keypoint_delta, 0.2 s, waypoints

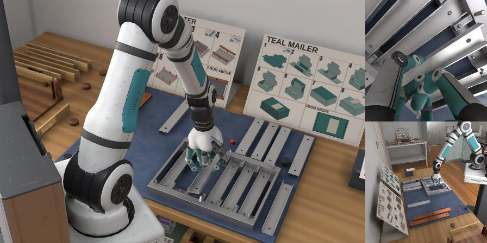R 115 970 1090, 14 99 -6, -88 16 44, 35, tips 0 -21 147, -20 7 92, 15 23 148, -15 24 149, 14 4 120. Base. Camera 1833, 2 59 81, 100 -4 0

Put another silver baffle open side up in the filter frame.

R499512499489501505514497492t500517491i500500501m497487495r505488495l502501497 B501500500
